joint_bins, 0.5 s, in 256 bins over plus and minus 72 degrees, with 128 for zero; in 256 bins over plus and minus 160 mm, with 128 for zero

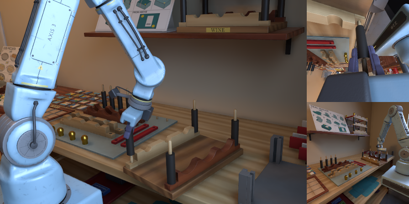R joints 13 19 -11 135 12 54 8, 351 -66 138, -14 35 -93, -93 -36 0, 22. Torso joints 585. Camera -258 -655 492, 74 60 -30, 61 -79 -6

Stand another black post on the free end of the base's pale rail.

130 133 130 130 136 119 124 0 128
